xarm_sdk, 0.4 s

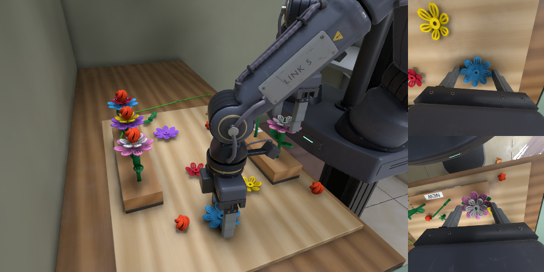R 309 99 163, 0 0 -100, 11 99 0, 68. L 508 197 27, 0 0 -100, 18 98 0, 77. Base. Camera 681 511 432, -32 -79 -53, -93 37 2
right.set_servo_cartesian([309.3, 99.1, 163.0, -179.8, -0.1, 173.8])
right.set_gripper_position(528)
left.set_servo_cartesian([508.3, 197.3, 26.9, -180.0, -0.1, 169.3])
left.set_gripper_position(594)
base.move(0.0, 0.0, 0.0)

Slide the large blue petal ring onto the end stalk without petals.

right.set_servo_cartesian([311.8, 97.3, 176.7, -179.7, -0.1, 174.3])
left.set_gripper_position(592)
